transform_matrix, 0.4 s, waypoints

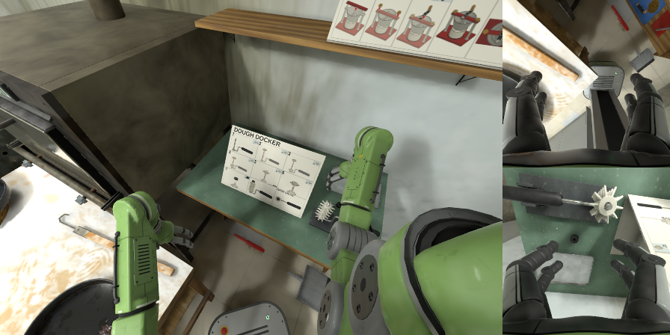R 439 -472 174, 2 -1 -100, 55 83 0, 81, tips 18 -49 146, 18 48 147, -18 48 147, -18 -48 147. L 394 201 129, 0 0 -100, 0 -100 0, 126, tips 18 74 147, 18 -74 147, -18 -74 147, -18 74 147. Base. Camera 107 -19 812, 62 -15 -77, -24 -97 0
right matrix: -0.834 0.552 0.019 0.439 0.552 0.834 -0.013 -0.472 -0.023 -0.001 -1.000 0.174; gripper: 0.081; thumb: 0.018 -0.049 0.146; index: 0.018 0.048 0.147; middle: -0.018 0.048 0.147; ring: -0.018 -0.048 0.147
left matrix: 1.000 0.000 -0.001 0.394 0.000 -1.000 0.000 0.201 -0.001 0.000 -1.000 0.129; gripper: 0.126; thumb: 0.018 0.074 0.147; index: 0.018 -0.074 0.147; middle: -0.018 -0.074 0.147; ring: -0.018 0.074 0.147
base: 0.000 0.000 0.000

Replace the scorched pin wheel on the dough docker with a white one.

right matrix: -1.000 0.017 0.011 0.472 0.017 1.000 -0.004 -0.508 -0.011 -0.004 -1.000 0.135; gripper: 0.082; index: 0.018 0.049 0.147; middle: -0.018 0.049 0.146
left matrix: 1.000 0.000 -0.001 0.394 0.000 -1.000 0.000 0.200 -0.001 0.000 -1.000 0.129
